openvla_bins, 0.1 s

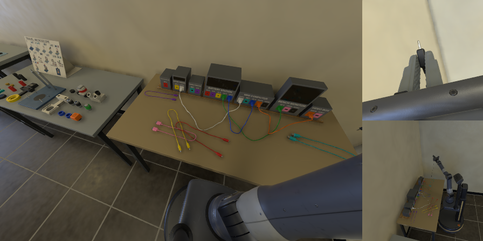R 753 -224 76, 89 -45 1, 37 73 -57, 11. Base. Camera 593, 0 -61 -79

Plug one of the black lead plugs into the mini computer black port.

128 128 129 128 128 128 0 128 128 128
